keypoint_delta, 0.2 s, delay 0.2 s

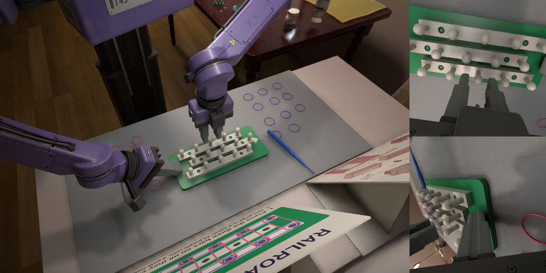R -82 579 343, 70 63 33, -57 77 -27, 0. L 8 536 420, 0 100 0, -92 0 -39, 26. Base. Camera 612, -1 79 61, 100 1 0

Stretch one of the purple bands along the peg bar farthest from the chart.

R500510500503496502497503500 L553478510504502519511499491 B500500500
